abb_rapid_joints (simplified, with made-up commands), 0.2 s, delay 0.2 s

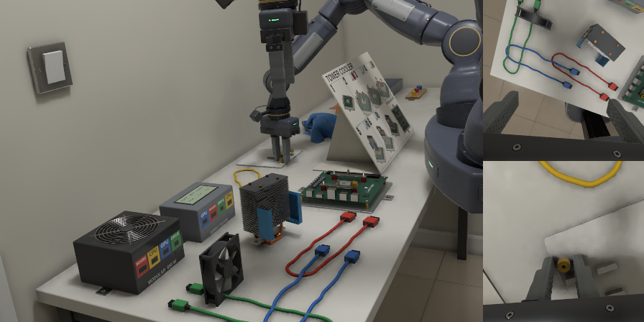R joints 19 56 11 80 -41 47 -40, 547 -285 21, 0 0 -100, 84 -54 0, 24. L joints -11 13 -15 88 -17 79 0, 443 302 343, 0 0 -100, 0 -100 0, 110. Torso joints 563. Base. Camera 320 1186 500, 22 -93 -31, -98 -20 -10
T_ROB_R: MoveAbsJ [18.7,56.4,11.1,80.5,-41.3,46.6,-40.4], v10, fine, tool0;
T_ROB_R: g_MoveTo 23.9;
T_ROB_L: MoveAbsJ [-10.7,13.0,-14.6,87.9,-17.1,78.7,-0.2], v10, fine, tool0;
T_ROB_L: g_MoveTo 110.0;
Set_torso [562.7];
Set_base [0.0,0.0,0.0];

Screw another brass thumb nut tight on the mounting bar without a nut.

T_ROB_R: MoveAbsJ [18.7,56.4,11.2,80.3,-41.2,46.9,-40.5], v10, fine, tool0;
T_ROB_R: g_MoveTo 9.1;
Set_base [-0.1,0.1,0.0];
